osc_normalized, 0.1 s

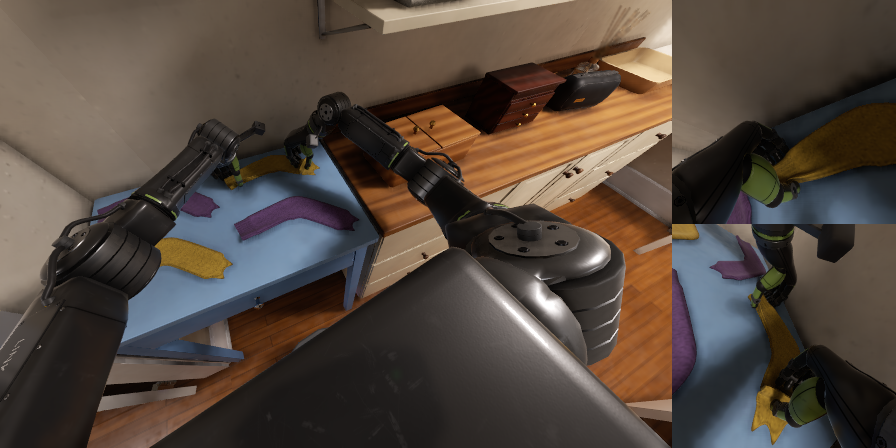R 605 -229 148, 3 2 -100, 77 64 4, 19, tips 15 25 125, 21 58 126, 4 61 125, -12 61 122, -28 65 109. L 660 -34 146, 0 1 -100, -98 -20 0, 38, tips 15 -17 125, 21 -74 126, 4 -67 125, -12 -67 122, -27 -72 109. Base. Camera 81 -38 640, 46 -29 -84, -53 -85 0

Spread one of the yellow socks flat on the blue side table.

[0.007, 0.006, 0.003, 0.000, 0.000, 0.000, 0.82, 0.000, 0.009, 0.000, 0.000, -0.014, 0.001, 0.000, -0.010, 0.000, 0.000, -0.013, 0.000, 0.000, -0.013, 0.000, 0.000, 0.000, 0.000, 0.000, 0.000, 0.000, 0.42, 0.000, -0.008, 0.000, 0.000, 0.013, 0.000, 0.000, 0.010, 0.000, 0.000, 0.010, 0.000, 0.000, 0.010, 0.000, 0.000, 0.000, 0.000]
